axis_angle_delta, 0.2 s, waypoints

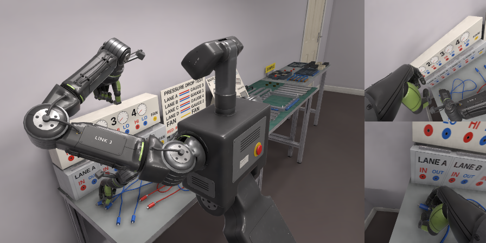R 461 258 19, 11 45 -89, 97 -26 -1, 11, tips 17 28 107, 17 65 108, 6 44 75, -10 40 66, -21 39 60. L 395 158 437, 0 0 -100, -100 0 0, 4, tips 17 -33 106, 18 -61 108, 6 -44 74, -10 -40 66, -22 -39 60. Base. Camera -363 602 738, 63 -66 -42, -74 -67 -6

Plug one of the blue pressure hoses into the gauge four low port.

right position: 0.7 0.4 -0.9; rotation: 0.09 -0.05 -0.99 0.5; gripper: 1.2; thumb: 0.0 -0.1 0.0; index: 0.0 0.0 0.0; middle: 0.0 0.0 0.0; ring: 0.0 0.0 0.0; little: 0.1 0.0 0.0
left position: 0.0 0.0 0.0; gripper: 0.4; thumb: 0.0 0.0 0.0; index: 0.0 0.0 0.0; middle: 0.0 0.0 0.0; ring: 0.0 0.0 0.0; little: 0.0 0.0 0.0
base: 0.0 0.0 0.0
